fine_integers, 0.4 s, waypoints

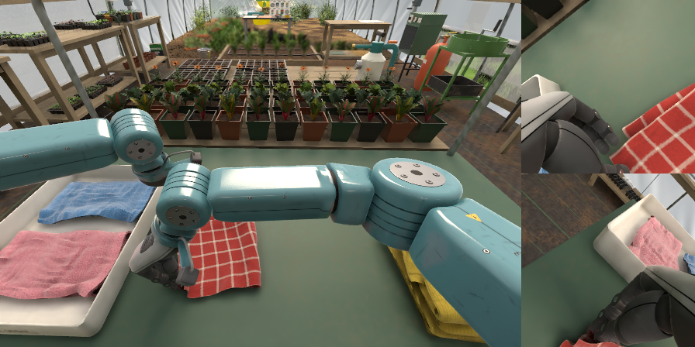R 398 164 28, 0 -18 -98, 0 98 -18, 0, tips 12 44 125, 21 46 124, 2 49 126. L 532 186 47, -41 -10 -91, -88 -21 42, 24, tips 15 -27 124, 21 -66 125, 4 -67 125. Base. Head 0 40. Camera 206 0 450, 77 0 -64, 0 -100 0
39751,16407,2758,-11,31242,-2793,0,1232,4352,12506,2146,4610,12425,199,4901,12628,53201,18585,4662,21775,-17228,-3788,2437,1485,-2720,12445,2096,-6629,12541,390,-6685,12547,0,0,0,-3,6989

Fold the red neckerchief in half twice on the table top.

39759,16405,2745,-4,31255,-2696,0,1962,7883,10773,1775,2557,11339,494,3623,11916,52815,18515,2715,22000,-16899,-3715,2417,1482,-2733,12445,2132,-6631,12594,387,-6678,12550,-9,1,0,-3,6992
